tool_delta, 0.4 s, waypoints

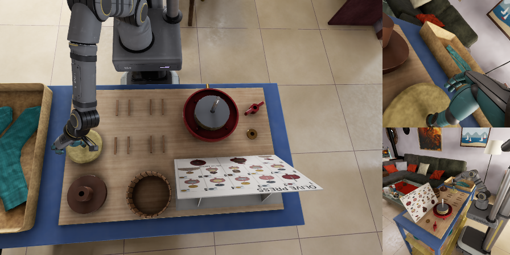R -358 823 177, -4 100 -1, -94 -4 -33, 61, tips 12 3 104, 18 76 105, 3 76 105. Base. Camera 1692, 8 95 31, 100 -9 0

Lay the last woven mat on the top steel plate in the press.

R500499512500500500499t500501500i500498500m500499500 B500500500
